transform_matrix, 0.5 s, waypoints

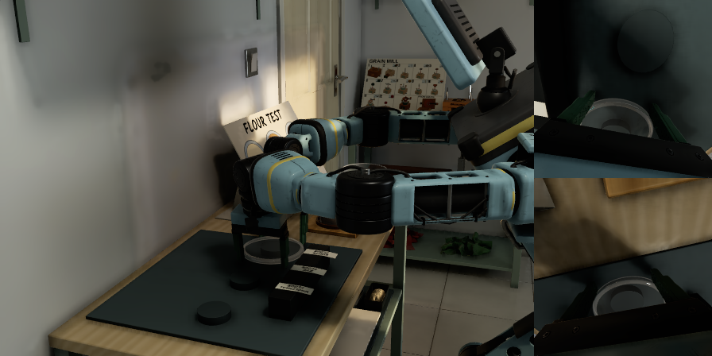R 606 26 827, 0 13 -99, -99 15 2, 93. L 625 156 827, -2 -13 -99, 99 -14 0, 94. Base. Camera 333 1322 1370, 22 -93 -28, -97 -22 -3
right matrix: -0.148 -0.989 0.004 0.606 -0.980 0.147 0.134 0.026 -0.133 0.015 -0.991 0.827; gripper: 0.093
left matrix: 0.138 0.990 -0.016 0.625 0.982 -0.139 -0.127 0.156 -0.128 0.002 -0.992 0.827; gripper: 0.094
base: 0.000 0.000 0.000

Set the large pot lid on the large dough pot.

right matrix: -0.146 -0.989 0.008 0.607 -0.979 0.146 0.144 0.032 -0.144 0.014 -0.990 0.835; gripper: 0.092
left matrix: 0.145 0.989 -0.020 0.624 0.979 -0.146 -0.139 0.149 -0.141 0.000 -0.990 0.836; gripper: 0.092
